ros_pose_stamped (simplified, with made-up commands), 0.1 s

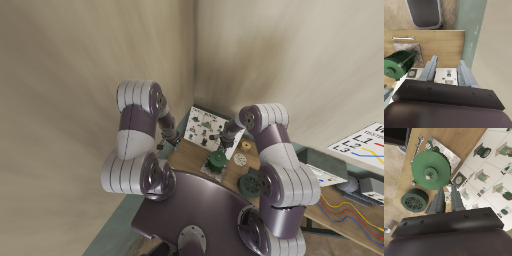R 418 -15 241, 0 1 -100, 79 61 0, 18. L 284 264 298, 0 0 -100, 28 96 0, 50. Base. Camera 9 28 986, 52 22 -83, 38 -92 0
right_pose: {position: {x: 0.4184, y: -0.0150, z: 0.2411}, orientation: {x: -0.443, y: -0.897, z: -0.003, w: 0.001}}
right_gripper: {position: 0.0180}
left_pose: {position: {x: 0.2842, y: 0.2636, z: 0.2982}, orientation: {x: -0.139, y: -0.990, z: 0.000, w: 0.002}}
left_gripper: {position: 0.0504}
base: {forward: 0.0000, left: 0.0000, turn_left: 0.000}

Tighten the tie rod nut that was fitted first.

right_pose: {position: {x: 0.4248, y: -0.0195, z: 0.2263}, orientation: {x: -0.399, y: -0.917, z: -0.002, w: 0.001}}
left_pose: {position: {x: 0.2840, y: 0.2638, z: 0.2982}, orientation: {x: -0.139, y: -0.990, z: 0.000, w: 0.002}}
base: {forward: -0.0001, left: -0.0001, turn_left: 0.000}
